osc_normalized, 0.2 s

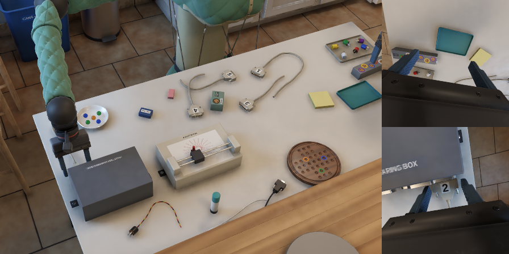R 674 -906 36, 34 -1 -94, -2 -100 0, 66. L 782 216 200, 0 0 -100, 0 -100 0, 110. Camera 1606 -1052 1283, -57 33 -75, 46 89 5

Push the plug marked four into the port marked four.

[-0.075, 0.025, 0.182, 0.001, 0.002, 0.006, -0.27, 0.000, -0.001, 0.000, 0.000, 0.000, 0.000, -1.00]
